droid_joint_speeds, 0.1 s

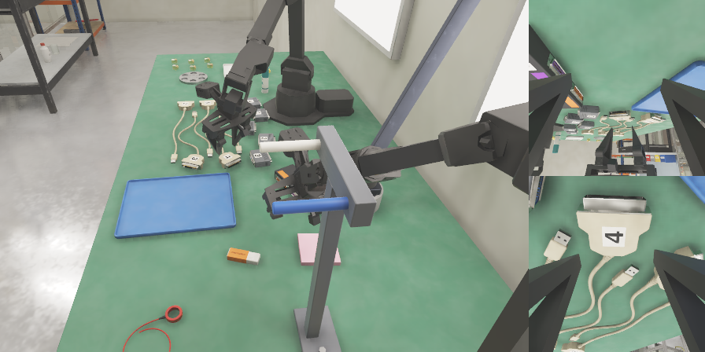R joints 58 13 109 -17 65 114, 299 -193 51, 17 -23 -96, 75 66 -2, 54. L joints 74 3 128 -13 13 13, 185 67 66, 21 -56 -80, 95 31 3, 66. Camera 307 602 552, -11 -79 -60, -99 12 2

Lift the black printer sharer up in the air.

[0.00, 0.00, 0.00, 0.00, 0.00, 0.00, 0.18, 0.06, 0.11, -0.27, 0.43, 0.46, 0.42, 0.00]
